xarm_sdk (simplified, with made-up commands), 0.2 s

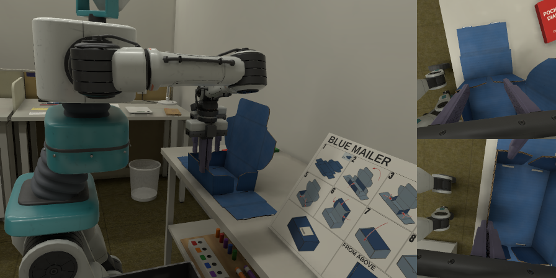R 404 41 68, 2 0 -100, 100 -2 2, 3. L 476 195 85, 2 0 -100, 100 0 2, 81. Base. Camera -11 -870 447, 41 87 -27, 91 -40 8
right.set_servo_cartesian([403.7, 40.6, 67.7, 179.0, -0.1, 89.0])
right.set_gripper_position(19)
left.set_servo_cartesian([476.2, 195.3, 84.6, 179.0, 0.2, 90.1])
left.set_gripper_position(536)
base.move(0.0, 0.0, 0.0)

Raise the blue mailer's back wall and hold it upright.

right.set_servo_cartesian([402.2, 39.3, 62.2, 180.1, 0.1, 88.1])
right.set_gripper_position(0)
left.set_servo_cartesian([474.5, 195.6, 73.4, 180.0, 0.2, 90.0])
left.set_gripper_position(544)
base.move(-0.1, 0.0, 0.0)
